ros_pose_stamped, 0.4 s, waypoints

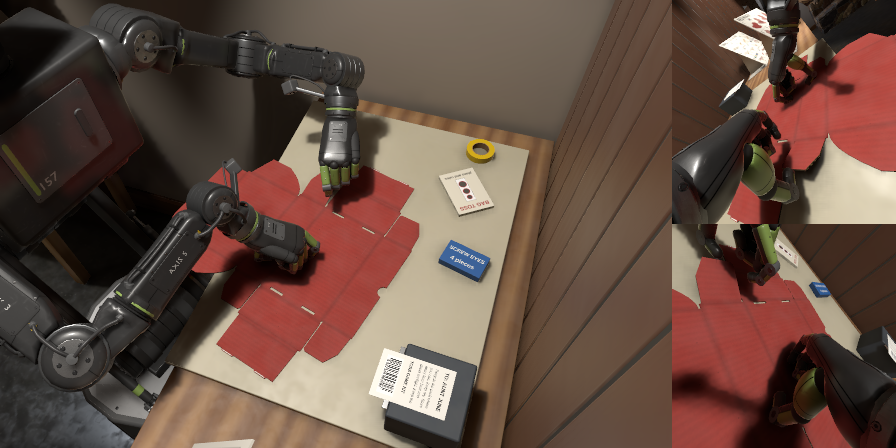R 406 137 10, -3 -2 -100, 83 56 -4, 28, tips 15 17 107, 16 76 106, 6 44 74, -10 40 66, -21 39 59. L 394 312 41, 10 -17 -98, -45 87 -20, 30, tips 15 -16 107, 16 -77 107, 6 -43 74, -10 -40 66, -21 -39 60. Base. Camera 809 -257 895, -34 47 -81, 84 54 -3
right_pose: {position: {x: 0.4064, y: 0.1371, z: 0.0101}, orientation: {x: -0.469, y: -0.883, z: 0.018, w: 0.007}}
right_gripper: {position: 0.0282}
right_thumb: {thumb_x: 0.0150, thumb_y: 0.0167, thumb_z: 0.1067}
right_index: {index_x: 0.0163, index_y: 0.0761, index_z: 0.1058}
right_middle: {middle_x: 0.0062, middle_y: 0.0436, middle_z: 0.0741}
right_ring: {ring_x: -0.0097, ring_y: 0.0398, ring_z: 0.0662}
right_little: {little_x: -0.0214, little_y: 0.0392, little_z: 0.0594}
left_pose: {position: {x: 0.3942, y: 0.3125, z: 0.0410}, orientation: {x: -0.237, y: 0.966, z: -0.096, w: 0.026}}
left_gripper: {position: 0.0296}
left_thumb: {thumb_x: 0.0151, thumb_y: -0.0157, thumb_z: 0.1069}
left_index: {index_x: 0.0162, index_y: -0.0770, index_z: 0.1074}
left_middle: {middle_x: 0.0062, middle_y: -0.0434, middle_z: 0.0740}
left_ring: {ring_x: -0.0099, ring_y: -0.0403, ring_z: 0.0660}
left_little: {little_x: -0.0214, little_y: -0.0393, little_z: 0.0596}
base: {forward: 0.0000, left: 0.0000, turn_left: 0.000}

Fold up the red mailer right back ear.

right_pose: {position: {x: 0.4027, y: 0.1350, z: -0.0062}, orientation: {x: -0.467, y: -0.883, z: 0.036, w: 0.014}}
right_gripper: {position: 0.0370}
right_thumb: {thumb_x: 0.0170, thumb_y: 0.0147, thumb_z: 0.1067}
right_index: {index_x: 0.0144, index_y: 0.0904, index_z: 0.1118}
right_middle: {middle_x: 0.0063, middle_y: 0.0433, middle_z: 0.0742}
right_ring: {ring_x: -0.0097, ring_y: 0.0399, ring_z: 0.0661}
right_little: {little_x: -0.0212, little_y: 0.0392, little_z: 0.0593}
left_pose: {position: {x: 0.3944, y: 0.2846, z: 0.0620}, orientation: {x: -0.239, y: 0.965, z: -0.101, w: 0.023}}
left_gripper: {position: 0.0240}
left_thumb: {thumb_x: 0.0173, thumb_y: -0.0196, thumb_z: 0.1048}
left_index: {index_x: 0.0162, index_y: -0.0765, index_z: 0.1075}
left_middle: {middle_x: 0.0062, middle_y: -0.0433, middle_z: 0.0733}
left_ring: {ring_x: -0.0099, ring_y: -0.0403, ring_z: 0.0661}
left_little: {little_x: -0.0210, little_y: -0.0396, little_z: 0.0588}
base: {forward: 0.0000, left: -0.0002, turn_left: -0.001}
